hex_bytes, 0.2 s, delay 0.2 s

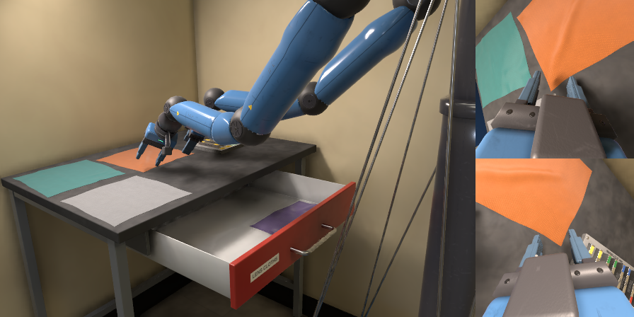R -189 367 1389, -49 77 40, 1 -45 89, 55. L -298 368 1246, -52 76 38, 85 46 25, 55. Base. Camera 1210, -1 29 96, 100 3 0

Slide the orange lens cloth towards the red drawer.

8228158238147F49BE6AE81F7F981980D7EB63C6B4800800800
